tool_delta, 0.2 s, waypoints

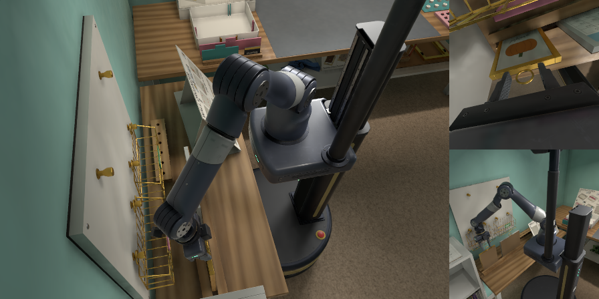R -57 919 321, 27 96 6, -22 0 97, 55. Base. Camera 1136, 0 81 58, 100 0 0

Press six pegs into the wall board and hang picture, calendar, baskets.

R500500500500500500500
